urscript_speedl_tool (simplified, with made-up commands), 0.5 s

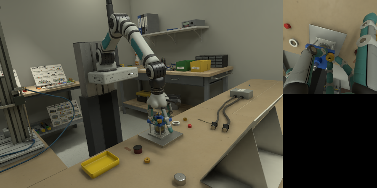R 59 348 830, 1 98 17, -100 2 -2, 30, tips 0 -23 146, 111 -36 131, 14 19 146, -14 19 146, -113 -37 129. Camera 465, -2 25 97, 100 8 0

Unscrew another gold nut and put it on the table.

speedl(in_tool([-0.001, 0.001, 0.000, -0.01, 0.00, 1.65]), a=5)
rq_move(223)
set_thumb([0.000, 0.010, 0.000])
set_index([0.000, 0.000, 0.000])
set_middle([-0.008, -0.010, 0.000])
set_ring([0.005, -0.008, -0.001])
set_little([0.000, 0.000, 0.000])
